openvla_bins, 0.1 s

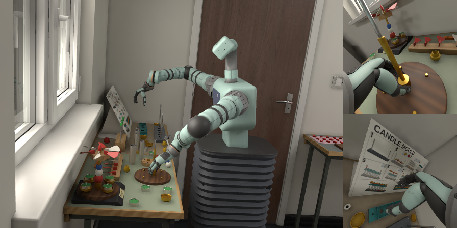R -195 -70 2213, -9 97 23, -75 -22 63, 60, tips 13 3 105, 20 76 105, 5 76 105. L -84 267 1666, -43 79 43, 54 -15 82, 26, tips 13 -18 105, 20 -57 106, 5 -56 106. Base. Camera 689, 9 -97 -23

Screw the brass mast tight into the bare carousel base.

128 128 128 128 128 128 191 128 128 128 128 128 128 128 128 128 128 128 128 128 128 128 124 127 129 128 128 126 128 128 126 128 128 128 128
